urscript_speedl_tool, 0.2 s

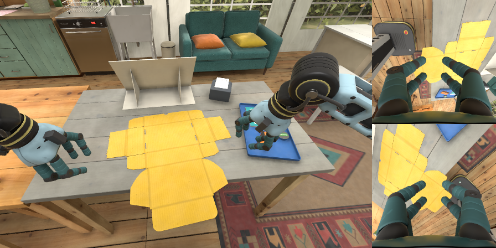R 184 358 301, -16 96 23, 68 27 -68, 30, tips 19 -23 131, 19 23 131, -19 23 131, -19 -23 131. L -270 360 216, 19 97 16, -13 -14 98, 29, tips 19 23 131, 19 -23 131, -19 -23 131, -19 23 131. Base. Head -6 46. Camera 1392, 0 72 70, 100 -1 0

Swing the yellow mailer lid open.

speedl(in_tool([0.009, 0.000, 0.004, 0.00, 0.00, 0.00]), a=5) # right
rq_move(186) # right
set_thumb([0.000, 0.000, 0.000]) # right
set_index([0.000, 0.000, 0.000]) # right
set_middle([0.000, 0.000, 0.000]) # right
set_ring([0.000, 0.000, 0.000]) # right
speedl(in_tool([-0.006, 0.006, 0.003, 0.00, 0.00, 0.00]), a=5) # left
rq_move(188) # left
set_thumb([0.000, 0.000, 0.000]) # left
set_index([0.000, 0.000, 0.000]) # left
set_middle([0.000, 0.000, 0.000]) # left
set_ring([0.000, 0.000, 0.000]) # left
set_base([-0.006, 0.058, 0.01])
set_head([0.00, 0.00])
